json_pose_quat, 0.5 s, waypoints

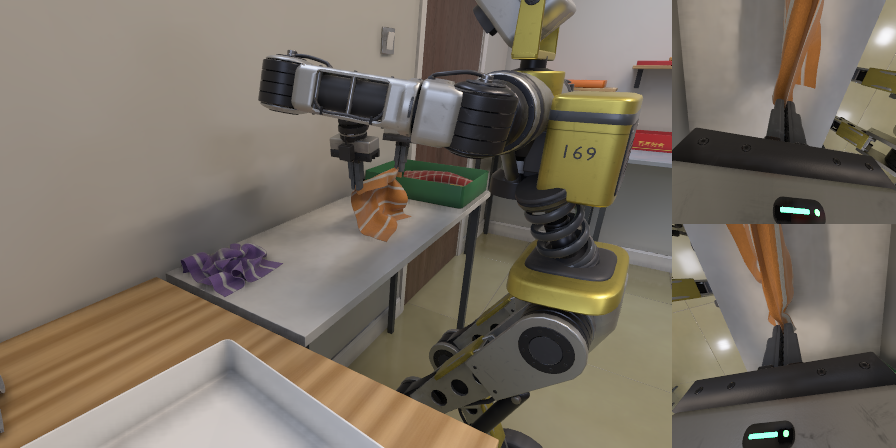R 416 -243 144, -1 18 -98, 100 3 0, 3. L 408 -17 143, 1 -17 -98, -100 -4 0, 3. Base. Camera -150 805 413, 57 -75 -35, -79 -61 1
{"right": {"position": [0.416, -0.243, 0.144], "rotation": [0.064, -0.692, -0.716, -0.061], "gripper": 0.003}, "left": {"position": [0.408, -0.017, 0.143], "rotation": [0.060, 0.719, -0.690, 0.063], "gripper": 0.003}, "base": [0.000, 0.000, 0.000]}

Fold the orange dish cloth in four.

{"right": {"position": [0.461, -0.243, 0.110], "rotation": [0.061, -0.692, -0.716, -0.060], "gripper": 0.000}, "left": {"position": [0.453, -0.014, 0.109], "rotation": [0.057, 0.719, -0.690, 0.062], "gripper": 0.005}}
